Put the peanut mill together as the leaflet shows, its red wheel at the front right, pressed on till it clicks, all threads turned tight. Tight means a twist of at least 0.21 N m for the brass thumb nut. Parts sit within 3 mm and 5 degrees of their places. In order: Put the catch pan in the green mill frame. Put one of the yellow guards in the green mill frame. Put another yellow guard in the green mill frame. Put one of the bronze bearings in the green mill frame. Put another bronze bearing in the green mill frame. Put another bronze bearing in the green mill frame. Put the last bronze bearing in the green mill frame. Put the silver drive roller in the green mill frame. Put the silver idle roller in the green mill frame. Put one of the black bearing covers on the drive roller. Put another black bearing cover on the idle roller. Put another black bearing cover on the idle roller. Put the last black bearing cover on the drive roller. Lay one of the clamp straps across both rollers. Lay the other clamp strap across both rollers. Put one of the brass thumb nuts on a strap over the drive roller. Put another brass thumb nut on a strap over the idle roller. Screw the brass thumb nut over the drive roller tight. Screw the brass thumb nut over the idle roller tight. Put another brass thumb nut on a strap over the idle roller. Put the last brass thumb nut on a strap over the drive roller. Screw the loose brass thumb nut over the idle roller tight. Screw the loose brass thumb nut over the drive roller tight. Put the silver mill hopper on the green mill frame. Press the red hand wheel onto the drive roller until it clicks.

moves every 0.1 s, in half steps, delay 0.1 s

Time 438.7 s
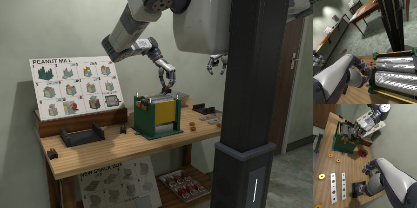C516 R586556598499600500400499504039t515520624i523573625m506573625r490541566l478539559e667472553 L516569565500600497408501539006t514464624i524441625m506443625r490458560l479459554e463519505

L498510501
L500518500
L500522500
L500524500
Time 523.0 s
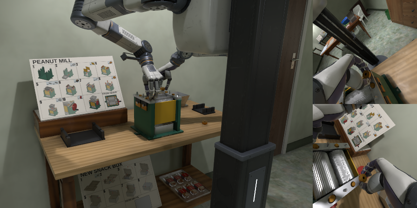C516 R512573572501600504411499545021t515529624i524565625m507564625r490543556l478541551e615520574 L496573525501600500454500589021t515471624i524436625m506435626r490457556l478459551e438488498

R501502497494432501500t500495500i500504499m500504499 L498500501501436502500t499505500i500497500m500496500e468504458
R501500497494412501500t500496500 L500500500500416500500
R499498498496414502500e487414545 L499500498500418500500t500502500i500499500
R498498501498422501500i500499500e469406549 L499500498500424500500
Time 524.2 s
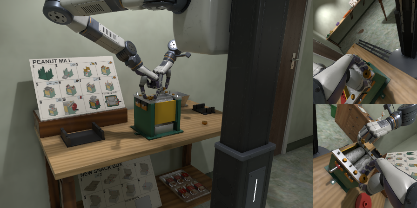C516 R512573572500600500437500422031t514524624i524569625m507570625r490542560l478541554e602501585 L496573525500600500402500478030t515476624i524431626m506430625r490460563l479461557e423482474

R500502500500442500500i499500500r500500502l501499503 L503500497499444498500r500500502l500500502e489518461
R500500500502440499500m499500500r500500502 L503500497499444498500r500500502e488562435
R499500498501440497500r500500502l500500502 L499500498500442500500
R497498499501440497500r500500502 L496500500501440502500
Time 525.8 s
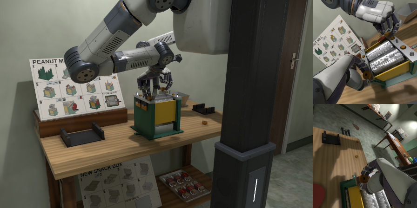C516 R511573572500600500598500482024t515526625i524564626m506565625r490540566l478539560e560496578 L496572525501600501561500421024t515474624i524436626m506435626r491460566l479461559e440531460

Rt501513497i499495498m500496498r500500498l501501498 Lt502484496i499509497m500506497r500500497l501500497
Rt501519495i499492497m500493497r500500497 Lt502484496m500507497
Rt502519495i499491497m500492497r500500497l501501497 Li498509497m500508497r500500497l501499497
Ri498490497m500491497r500500497 Lt502484495r499500497l501500498
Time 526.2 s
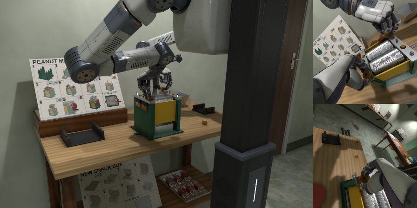C516 R511573572500600500598500482021t515528624i524563626m506565625r490540564l479539558e559496578 L496573525501600500560500420021t515472624i524437625m506436625r491460563l479461557e440531460

Rr500500497l500500498 L499500498i498509497l500500498
Rr500500497l500500498 Lt502483495r500500497l500500498
Rr500500497l500500498 Li498510497l500500498
Lm499508497r500499497l500499498
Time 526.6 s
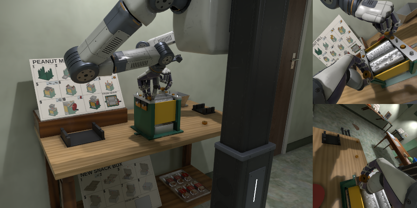C516 R511573572500600500598500482020t515528624i524563625m506564625r490540561l479540555e560496578 L496573525500600500560500420020t515472624i524437625m506436625r490460560l479461554e440531460

Rr500501497l500501498 Ll500499498
R499500498500502500500
R499500498501534502500e508502503 L497500499498532501500r500499498l500499499e471468489
R500500500501580502500t501518494r499501499l500501498 L497502499498578501500
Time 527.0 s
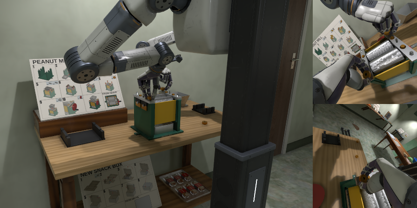C516 R511573572500600500598500482020t515528624i524563625m506564625r490541558l479541553e560496578 L496573525500600500560500420020t515471624i524437625m505436625r490459558l479460552e440531460

R500502500500614500500 L497502499500610500500
R500502500500624500500e561522519 L497500499502620499500t500483495r499498499l500499499e427394454
R500500500498620501500r500501499 L499502498500618500500
R500500500499618503500 L498502496499616498500
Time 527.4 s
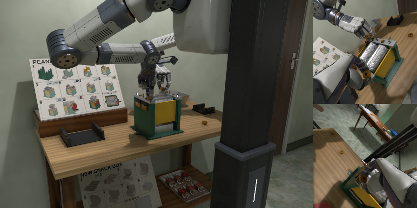C516 R511573572500600501558500418020t515529624i524563625m506564625r490542557l478542551e571500582 L496573525499600500490500400020t517471624i524436625m505437625r490457556l478458551e425510453

R500500500498604501500e590512519 L497500499499602498500e467398528
R500500500500586500500 L497500499501584497500t499484495i499511497m501508497
R500500500500574500500 L497500499501572497500
R500500500501570502500 L497502499499568498500
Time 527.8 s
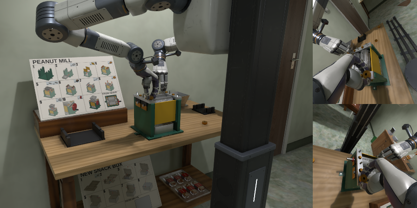C516 R511573572500600500493500400020t514529624i524563625m506564625r490542556l478542551e587502584 L496573525499600500431500428020t515471624i524436625m506436625r490457556l478458551e420492460

R501500502501566502500e566498505 L496502500498564501500
R503500501500562500500 L495502502498560501500e510474546
R501500502500562500500 L496502502500560500500e508528512
R500500500500562500500t504518495m500490496r500501499 L496500500499562498500e509556500
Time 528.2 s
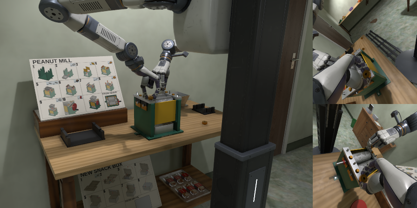C516 R512573572500600500450500413020t513529624i524563625m506565625r490542556l478542551e599502585 L496573525499600500407499463020t515471624i525437626m506436625r490457556l478458551e422485470

R500500500500568500500 L496500500500568500500e513548514
R501500502500576500500 L496502502500576500500
R503502501502582499500 L498502501500580500500
R502502499502578499500e542492496 L498500501500578500500
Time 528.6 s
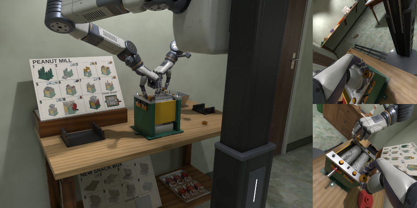C516 R511573572500600500419500442020t515529624i524563626m506565625r490543556l478542551e607500585 L496573525500600500400500504020t514470624i525436626m506435625r490457556l478458551e424492472

R503500497500576500500e541526484 L498500501498576501500
R501500497500574500500e541564468 L499500503498574501500
R501502497500582500500e534596449 L499500503501580502500
R502500499502594499500e519602445 L498500501501590502500
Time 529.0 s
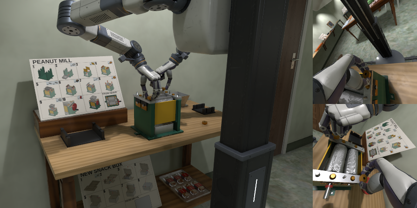C516 R511573572500600499400500498020t514529624i524563626m506565625r490543556l478542551e616510579 L496573525501600500419501559020t514470624i525436626m506435625r490457556l478458551e431493487

R502500499502592499500t502512497i499494498m499493497 L498500501501588502500t501490498i498508498m500506498
R502500499502564499500t501502499i500498499m500498499 L498500501499562503500t500498500i500502500m500502500
R502500499502522499500t500498500i500501500m500501500 L499500503501520502500t500501500i500498500m500498500
R500500500502466499500t500496500i500503500m501503500 L498502501500466500500t500503500i500496500m500496500e485496481
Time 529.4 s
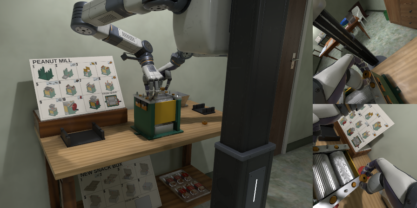C516 R512573572499600499411500546021t514529624i524565626m506566625r490543556l478542551e616521573 L496573525500600500455500589021t514471624i525436626m506435626r490457556l478458551e437493496

R502502499501424497500t500495500i499504500m500504500 L498502501500426500500t500504499i500496499m500496499
R501502502502410499500e496418546 L498500501500412500500t500503500
R500502500500416500500i500503500m500501500r500499502l500499501e479406551 L499500498500420500500t500501500i500498500m500499500
R500500504500422500500r500498504l500499504e462406548 L499500498500426500500t501501500i499498500r500501502l500501501
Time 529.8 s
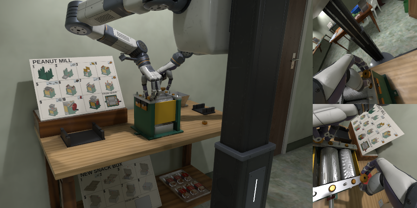C516 R512573571500600500400500510030t514524624i523569626m506570626r490543556l478542551e617512578 L496573525500600500426500567029t514475624i525432625m506430625r490457556l478458551e432493489

R501500506502424499500l500499503 L499500498500426500500t501501500r500502506l501502505
R501500506502422499500r500499506l501499505 L500500500502426499500r500502504l501503505
R500500500500422500500 L502500499502426499500r500502507l501502506e473492440
R497498499498422501500r500500504l500500503 L501500497502426499500t500500501l500500503
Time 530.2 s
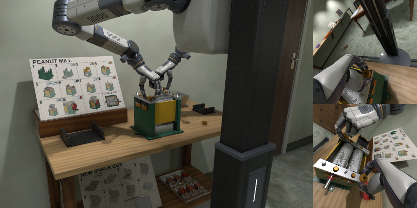C516 R512573572500600501409501458032t514524624i524570626m506570626r490541560l478540555e610500585 L495573525499600500402499521031t515476624i524430625m506430625r490459560l478460555e426493476

R499500498497422499500r500500502l500500502 L499500498500426500500r500500505l500499503
R500500500499422498500r500500502l500499502e435506501 L499500498500426500500r500500502l500500502e484480459
R498500501500422500500l501500501 L500500500500426500500e487496457
R498500501500420500500l501500501 L504498498501424497500e494534439
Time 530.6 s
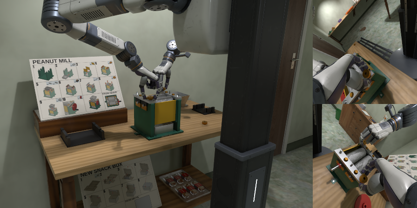C516 R512573572500600500450500414032t514524624i524570626m506570626r490541565l478539559e596502585 L495573525499600500407499464031t515476625i524430625m506430625r490460566l478461559e421490465

R500502500502420499500r500499501 L504500498501424497500e505578419
R500500500502420499500 L499500498500422500500l501500500e516592418
R500500500502412499500 L497502499501414502500
R498500501502404499500 L498500501501406502500
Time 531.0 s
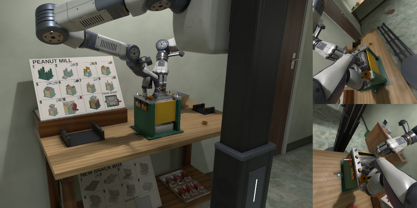C516 R512573572499600500503500400032t514524624i524570626m506570626r490540566l479539559e581502584 L496573524500600499437499422031t515476625i524430625m506430625r490460566l479461559e423506450

R498500501502394499500e410484481 L499500503501396502500
R498502501502384499500 L501500502501386502500
R501500502502378499500e425476479 L501500502501380502500
R500500500502374499500 L501500502501378502500
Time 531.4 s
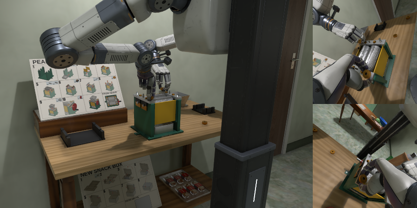C516 R511573572499600500570500429032t514524624i524570626m506570626r490540566l479539559e565499580 L496573525501600500505500400031t515476625i524430625m506430625r490460566l479461559e434525448

R501500502502398499500t501504501i500494500m500494500 L501500502501400502500t500494500i500505500m500505500e580584545
R500502500501438497500 L502500499499438503500
R501500502502474499500t501504500i500493499m500494499 L500500500497474503500t500494500i500505500m500505500
Rt500500499i500493500m500494500 L500502500t501500499i500505500m500505500
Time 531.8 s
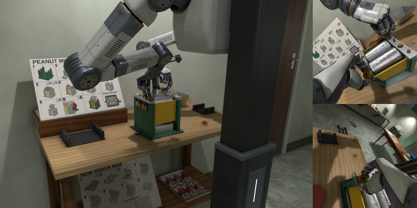C516 R511573572500600499598500478026t515525625i524566626m506566626r490540566l479539559e560496578 L496573525501600501557500418025t514473625i524433625m506434625r490460566l479461559e444536453

R500502500i500496500m500494500 L500502500498498501500i500505500m500505500
Rt500507499i499498499m500499499 L500502500t501497499i500501500m500501500
Rt501515497i499496498m499497497r500501498l500500498 Lt501488498i499503499m500502499r500500499
R498502501500508500500t502522494i498493497m499494496r500500497 L502502499500508500500t502481496i498506498m500505497r500500497l500500498
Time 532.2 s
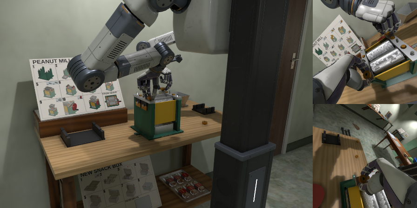C516 R511573572500600500598500482022t515526624i524563625m506564625r490540566l479539559e560496578 L496573525500600500560500420022t514473624i524436626m506437626r490460566l479461559e445537454

R500502500500548500500i499491497m499492496r500500497l500500497e508506503 L500502500500546500500t503478494i498509497m500508496
R500500500500592500500m500491497r500500497 L498502501500588500500r500500497l501500497
R500500500500620500500r500500497l501501498 L498502501500616500500i499510497r500500497e410398457
R500500500500622500500i498491497r500500497l501501498 L500500500500620500500t502480494m499508497l501499498
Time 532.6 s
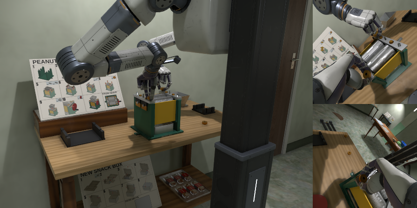C516 R511573572500600501576500436020t515528624i525563625m506564625r490540562l479540556e565499580 L496573525499600500515500401020t515471625i524436625m507437625r490460562l479461556e434525449

R503500501498618501500r500500497l500501498e581518523 L499502498499616498500r500500497l500500498
R503500501499612503500 L499502498499608498500
R503500501500600500500r500501497l500500498 L499500498499598498500r500499497l500500498
R502500499500590500500e581506514 L499500498499588498500
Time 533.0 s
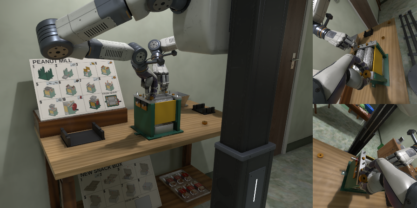C516 R511573572500600500510500400020t514528624i524563625m506564625r490540559l479541553e581502583 L496573525499600500443499418019t514471624i524435626m506437625r490460559l479461554e423506450

R503500501500582500500t503518495l500501498 L497502499499580498500e480420562
R502500499501580502500 L497502499499576498500r500499498l500499498
R503500501501580502500r499501499l500501499 L497502499500576500500
R503500501501578502500 L498502501500578500500
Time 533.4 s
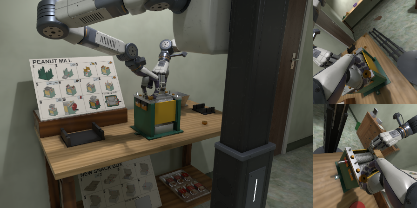C516 R511573572500600500460500408020t514528624i524563625m506564625r490541557l478542552e592502585 L496573525500600500412500453019t514470624i524435626m506436625r490459557l478460552e421495459

R502500499501580502500e569488502 L498500501499580498500t502482494r500499499l500499499
R502500499500580500500m499490496r500502499 L498500501499580498500
R503500501502580499500 L498502501498580501500
R502502499502580499500 L499500498498578501500
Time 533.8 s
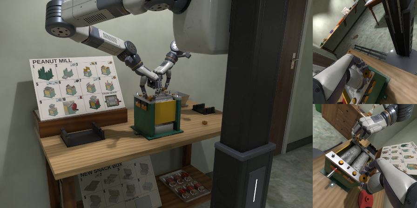C516 R511573572501600500414500449020t514529624i524563625m506564625r490543556l478542551e608500585 L496573525500600500401500512019t514470624i524435626m506436625r490458556l478458551e425495473

R504500498501576502500e541512488 L499500498498576501500e528502562
R503500497501574502500e542552472 L497502499500574500500
R501500497502578499500e539588456 L498500501501576502500
R501500497502588499500e524600447 L499500498501584502500
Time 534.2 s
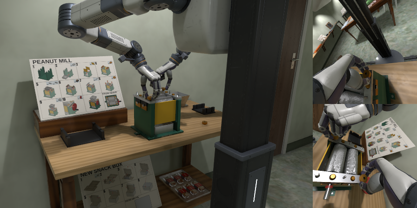C516 R512573572500600499400500493020t514529624i524563625m505564625r490543556l478542551e614503583 L496573525501600500416501555019t514470624i524435626m506436625r490458556l478458551e429496482

R502500499502598499500t503515496i499492497m500491496 L499500498501592502500t501485496i498510497m500508497r500499500
R502500499503576501500t502506499i499496499m500496499 L498500501498572501500t501494499i499504499m500503499
R502500499503542501500t500499500i500501500m500501500 L498500501498540501500t501500500i500499500m500499500r500501500
R501500497504486498500t500497500i500502500m500502500 L497500499501488502500t501502500i500497500m500497500r500501500e497496497
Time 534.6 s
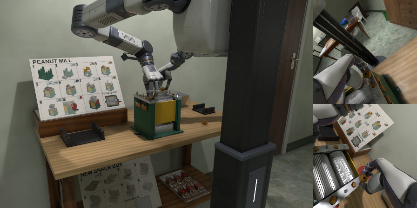C516 R512573572499600499412499548022t514528624i524565626m506566626r490543556l478542551e616521573 L496573525501600500457501590021t513471625i524434626m506435626r490457556l478458551e437495495

R502502499503438497500t500495500i500504500m500504500 L497502499501440502500t500504500i500495500m500495500
R500502500502412499500e502432539 L497502499500414500500t501505500i500495500m500495500r500500503l500501503
R497500499500412500500t500498500e486414548 L499500498499414498500i500498500r500501504
R498498501501418502500e468404550 L500498500502420499500t501502500m501499500r500501507l501502506
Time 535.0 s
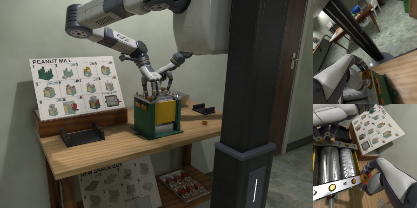C516 R512574571500600500400500508030t514524624i524568626m506570626r490543556l478542551e617514577 L496573525500600500425500567031t514475625i524429626m506430626r490458558l478459552e433496489

R500498504502424499500i500501500r500499502l500499501e461420540 L500500500502424499500l501501504
R501500506502422499500r500496503l500500503 L500500500500424500500r500500502
R499500503500420500500r500499505l500499504 L502500499499426498500r500500502l500500502e473492440
R500498500498420501500t501500500m501500499r500499503 L500498500502426499500
